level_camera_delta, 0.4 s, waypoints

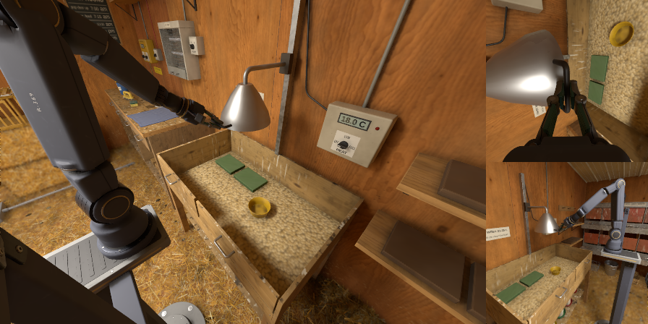R -98 281 632, 69 59 43, -45 80 -39, 9. Camera 814, 0 59 81, 100 0 0

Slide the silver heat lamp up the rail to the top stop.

R499334499502500498491
